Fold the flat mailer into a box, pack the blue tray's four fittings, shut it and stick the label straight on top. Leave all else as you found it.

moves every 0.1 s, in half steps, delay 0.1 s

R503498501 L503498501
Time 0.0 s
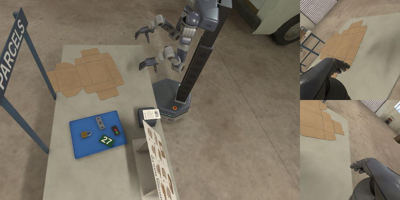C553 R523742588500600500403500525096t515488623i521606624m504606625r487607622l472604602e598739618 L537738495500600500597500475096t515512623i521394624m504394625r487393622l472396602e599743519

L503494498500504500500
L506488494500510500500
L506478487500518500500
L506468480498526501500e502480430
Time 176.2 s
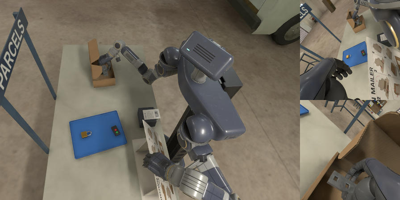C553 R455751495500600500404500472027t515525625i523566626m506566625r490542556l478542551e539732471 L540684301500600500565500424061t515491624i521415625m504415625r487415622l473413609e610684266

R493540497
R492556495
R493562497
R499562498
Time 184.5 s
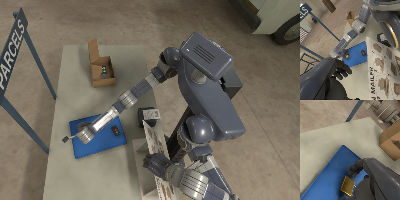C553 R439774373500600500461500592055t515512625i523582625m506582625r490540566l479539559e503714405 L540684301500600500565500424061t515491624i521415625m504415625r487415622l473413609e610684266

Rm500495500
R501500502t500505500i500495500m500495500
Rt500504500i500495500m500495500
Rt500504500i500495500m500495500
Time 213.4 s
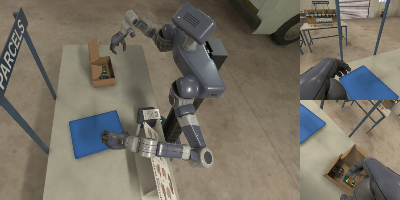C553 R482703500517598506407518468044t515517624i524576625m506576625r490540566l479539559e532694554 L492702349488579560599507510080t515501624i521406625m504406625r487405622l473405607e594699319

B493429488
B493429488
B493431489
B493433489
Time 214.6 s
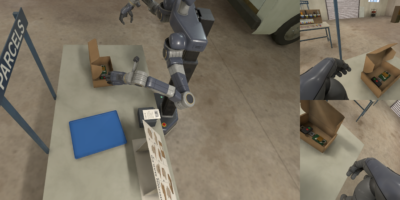C553 R489704589518598504405518476044t515517624i524576625m506576625r490540566l479539559e544695639 L485701437493580560600507501080t515501624i521406625m504406625r487405622l473405607e584699399

B498480497
B499487498
hold
hold
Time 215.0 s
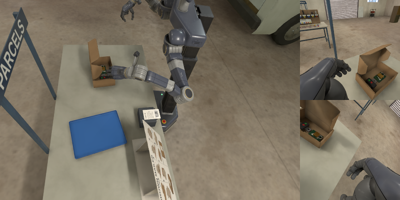C553 R490703597518598504404518477044t515517624i524576625m506576625r490540566l479539559e545695649 L485701446494580560600507500080t515501624i521406625m504406625r487405622l473405607e583699408

hold
hold
hold
hold
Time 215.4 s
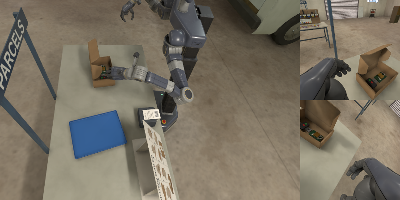C553 R490703596518598505405518477044t515517624i524576625m506576625r490540566l479539559e545695649 L485702445494579561600507500080t515501624i521406625m504406625r487405622l473405607e583699408

hold
hold
hold
R490510485500498507500e504496502 L486510504503498501500
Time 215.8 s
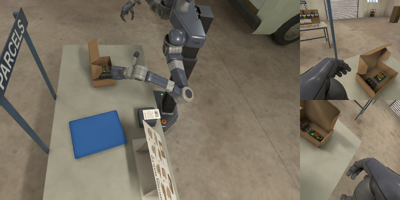C553 R490703596518598504405518477044t515517624i524576625m506576625r490540566l479539559e545695649 L485701445494579560600507500080t515501624i521406625m504406625r487405622l473405607e583699408

R475522469499498513500e502494503 L466524510506498501500
R460532450500496519500e481506493 L444538513507496500500
R448536431501496523500e460522483 L428548514510494501500
R444528417499496524500e439518473 L419556515513494501500
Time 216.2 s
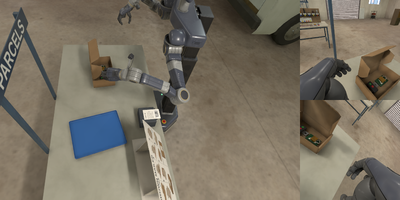C553 R483709588507600505404508475044t515517624i524576625m506576625r490540566l479539559e544694648 L475708447492577564600507503080t515501624i521406625m504406625r487405622l473405607e578701408

R444516410500498522500 L416558514513496501500
R448504405499500517500 L416556514513496501500
R451494403500500512500 L416556514513494501500e433524515
R454482403501500509500 L416558514510494501500e434520516
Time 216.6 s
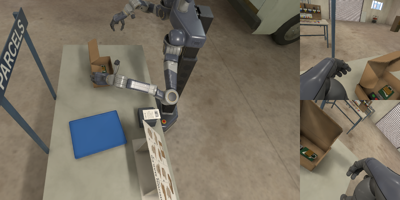C553 R470712568494600505404495473044t515517624i524576625m506576625r490540566l479539559e527696641 L456720451490570571600507507080t515501624i521406625m504406625r487405622l473405607e564708410

R456476402502502506500 L417558516510494501500e431522523
R458472403501504502500 L418558517513494501500e430522529
R460468402501502497500 L420558521513494501500e431522533
R462468401500502493500 L423560528513494501500e431520537
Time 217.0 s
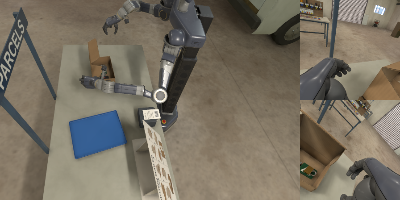C553 R459707547492599507403494475044t515517624i524576625m506576625r490540566l479539559e505688625 L438733455488563577599506511080t515501624i521406625m504406625r487405622l473405607e549712415

R462468401499502491500 L427562535514494500500
R460472402501502490500 L433562541514492500500
R459476400501500487500e462456394 L440564551514492500500
R457484401499500484500 L450562559513490498500
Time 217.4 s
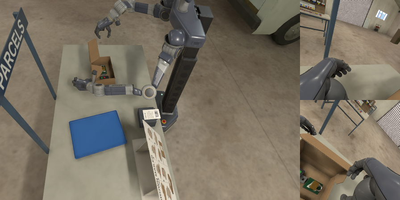C553 R450701525500600508403502476044t515517624i524576625m506576625r490540566l479539559e491679603 L422747463485555582599503515080t515501624i521406625m504406625r487405622l473405607e535717424

R454492403498500482500 L458556561513490498500
R453506409499498479500 L472542552509492499500
R453518416499496479500 L483530540506494498500
R454530430498496482500 L494516523
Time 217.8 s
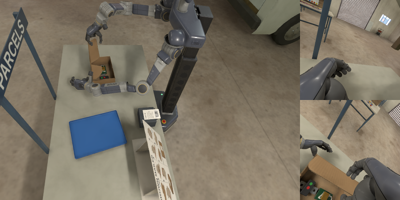C553 R440700504515598508405517476044t515517624i524576625m506576625r490540566l479539559e487672578 L414758475482548586598500521080t515501624i521406625m504406625r487405622l473405607e526721436

R459540441497496485500
R470538465497496492500
R484532486499498498500
R491520501 L502496503
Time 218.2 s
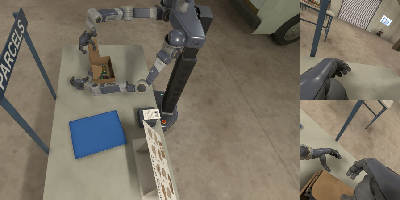C553 R433708492525597508407526473044t515517624i524576625m506576625r490540566l479539559e489670559 L413760476481547586598500522080t515501624i521406625m504406625r487405622l473405607e525722438

hold
hold
L503498501501500502500
hold
